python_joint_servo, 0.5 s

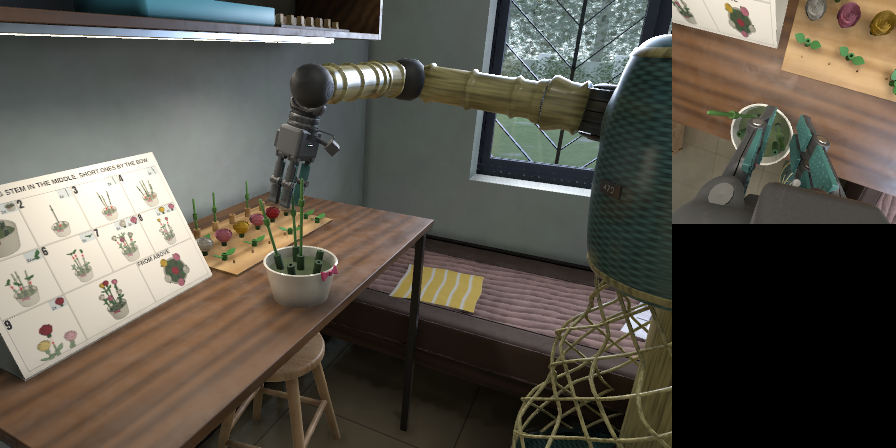R joints 97 41 87 99 -95 -82 95, 826 -147 192, 23 2 -97, -58 -80 -16, 30. Torso joints 611. Camera 839 855 493, -11 -93 -34, -99 11 2
arm.servo_j([1.698, 0.717, 1.511, 1.720, -1.657, -1.436, 1.652])
arm.gripper.move(0.030)
torso.move(0.611)

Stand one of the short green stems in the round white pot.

arm.servo_j([1.717, 0.721, 1.506, 1.691, -1.642, -1.446, 1.615])
